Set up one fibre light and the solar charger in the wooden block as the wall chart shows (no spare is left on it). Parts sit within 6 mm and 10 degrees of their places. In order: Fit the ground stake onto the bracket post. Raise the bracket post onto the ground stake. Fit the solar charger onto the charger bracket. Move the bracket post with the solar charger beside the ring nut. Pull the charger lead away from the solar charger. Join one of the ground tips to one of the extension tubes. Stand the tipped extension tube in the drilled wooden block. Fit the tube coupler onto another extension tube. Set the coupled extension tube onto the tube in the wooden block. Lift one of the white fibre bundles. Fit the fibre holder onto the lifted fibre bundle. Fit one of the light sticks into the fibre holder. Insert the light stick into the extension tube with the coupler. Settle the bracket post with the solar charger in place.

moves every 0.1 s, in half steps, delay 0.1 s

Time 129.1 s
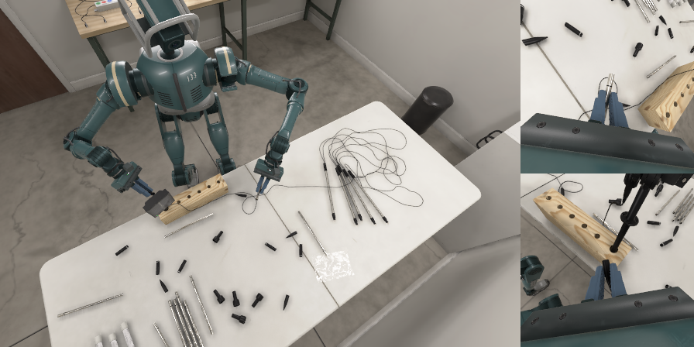C561 R404728359559575471489472405012e317725410 L510735366458575449411478540008e552692467

R620472569476462500500e573522453 L520474612482564516500
R621472567473464499500e583518450 L515474600485560516500
R620472569473464499500e592514450 L496472554491542511500
R620472569473464499500e597508453 L477474498494522505500
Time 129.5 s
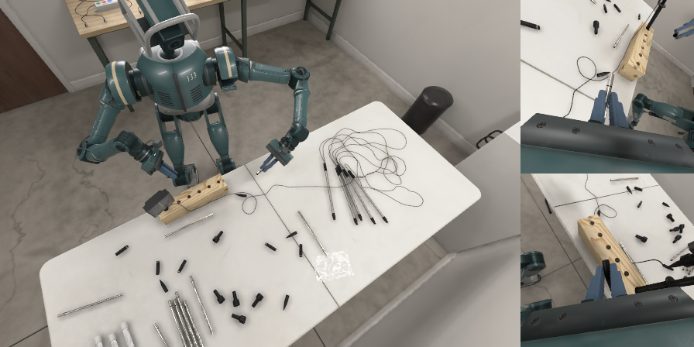C561 R433722376567570475518452414012e335729399 L512729385433565464438477575008e554692480

R617474566475464498500e604500458 L478482477498510501500
R618472567472464498500e608496463 L490494488
R621472567472466498500
R620472569470468496500
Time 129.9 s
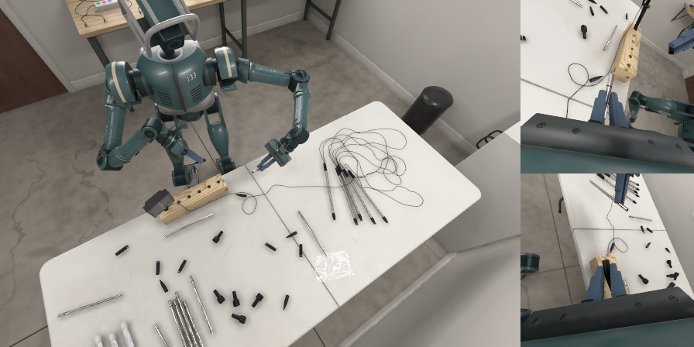C561 R455717388573565479536438430012e358728391 L509728382431564466440477577008e553692476

R618472567470468496500
R619474564469468498500
R620482544468468496500e597472499
R620492513469468495500e578476504
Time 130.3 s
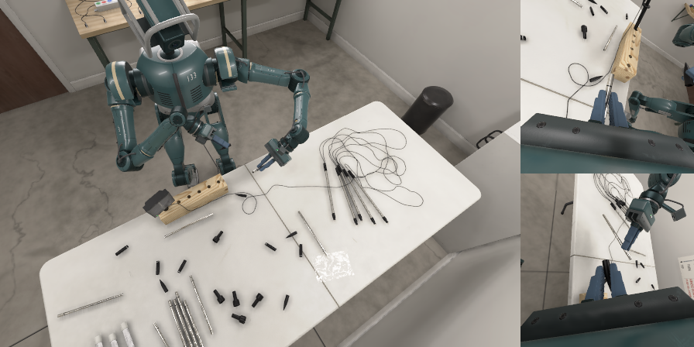C561 R485712401579559483549423460012e381722389 L509728382431564466440477577008e553692476

R594510459469470495500e533480498
R559526407469470495500e488486489
R535536381469472495500
R523534383471476494500
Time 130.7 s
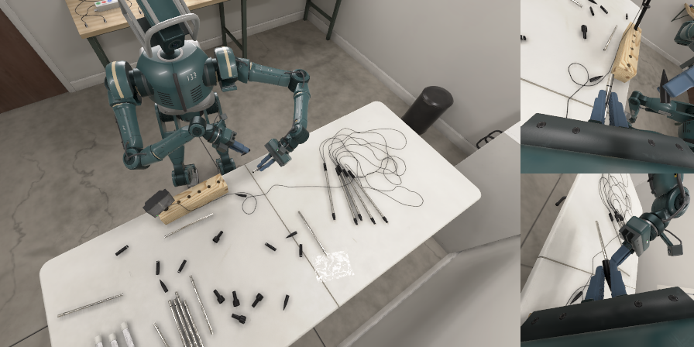C561 R496716386583554488552416487012e383718387 L509728382431564466440477577008e553693476

R516528402476482494500
R510522420480486496500
R505514451487492498500
R500508479
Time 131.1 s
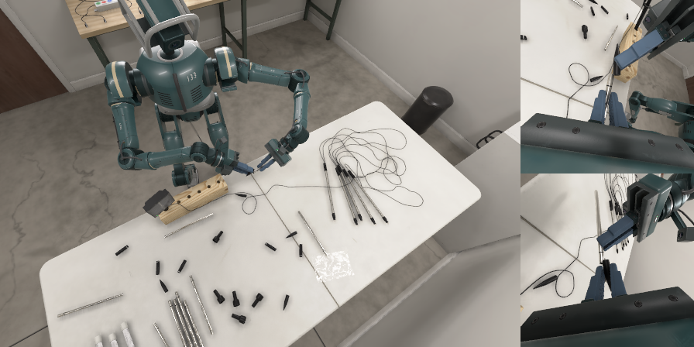C561 R499721370586549490550414505012e381715386 L510728382432564466440477576008e553692476

hold
R499500498
hold
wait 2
L504500505497498503500
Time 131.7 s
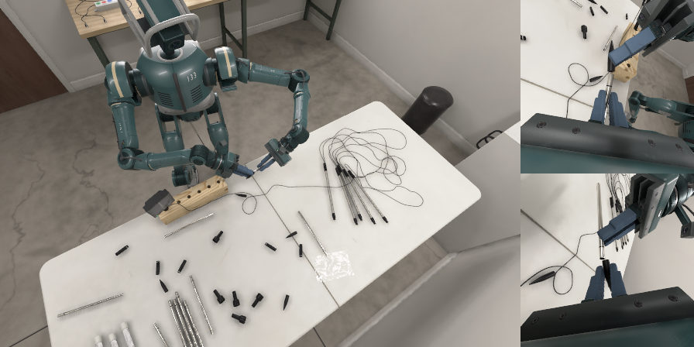C561 R499721369586549489550414505012e381716386 L509728382431564466440477577008e553692476

L507498508497496505500
L505498506
hold
hold
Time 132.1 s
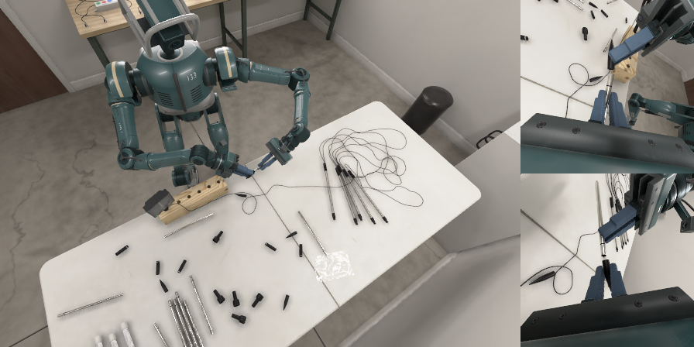C561 R499721369586549489550414505012e381716386 L510727383430562464439476576008e553692478

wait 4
L495496494499502498500
L491494489
R501500502500498500500 L492494491
L496496495
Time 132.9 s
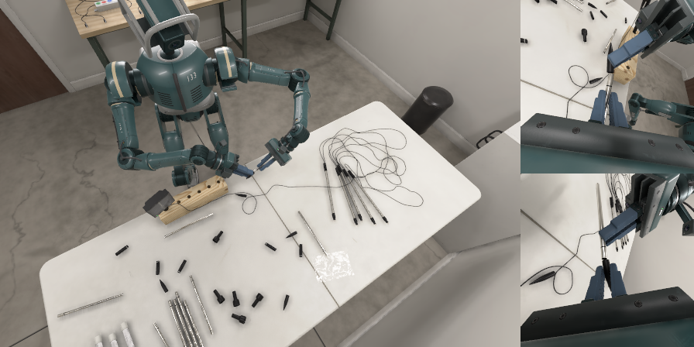C561 R499721370586549489550414505012e381715386 L509726382431562464440477577008e553693476

R501500502 L499498496498500501500
L500498494
L503500495496498498500
L503498495495496494500
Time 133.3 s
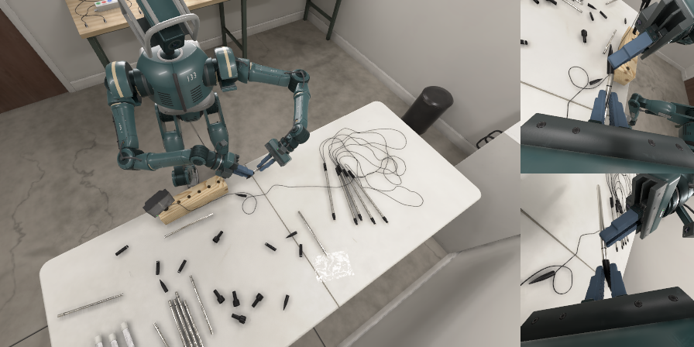C561 R499721369586549489550414506012e381715386 L509726381431562464440478577008e553693476

L505498496493494492500
L505498496492494494500
R501502504 L503500497500492503500
L500500500510490512500
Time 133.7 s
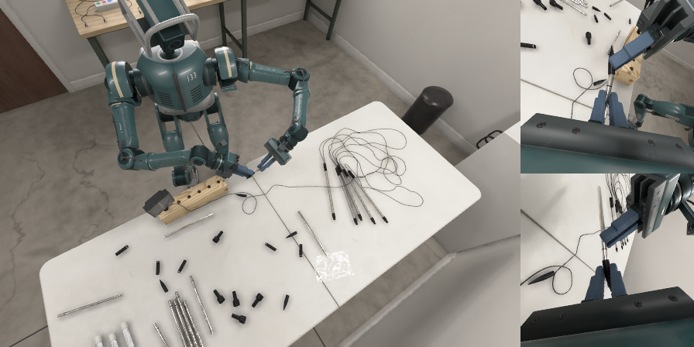C561 R499721369586549489550414506012e381715386 L510726381434563460437482575008e553692478

L497500500516486518500
L496498501515486521500
L494498502515488521500
L494498500513492518500
